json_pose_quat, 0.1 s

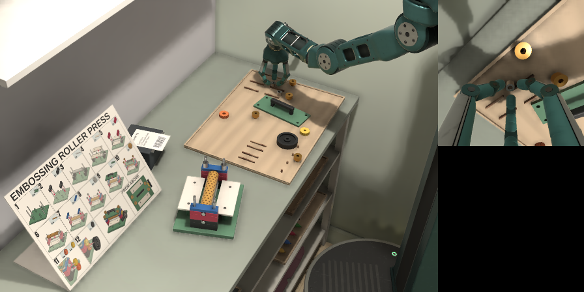R 432 -455 36, 0 1 -100, 3 100 1, 26, tips 0 -21 153, 18 11 153, -18 11 153. Base. Camera 451 1415 1303, 7 -76 -65, -99 -10 1
{"arm": {"position": [0.432, -0.455, 0.036], "rotation": [0.001, -0.014, -1.000, -0.003], "gripper": 0.026, "thumb": [0.000, -0.021, 0.153], "index": [0.018, 0.011, 0.153], "middle": [-0.018, 0.011, 0.153]}, "base": [0.000, 0.000, 0.000]}

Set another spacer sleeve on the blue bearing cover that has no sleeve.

{"arm": {"position": [0.433, -0.456, 0.026], "rotation": [-0.001, -0.014, -1.000, -0.002], "index": [0.018, 0.010, 0.153], "middle": [-0.019, 0.011, 0.153]}}
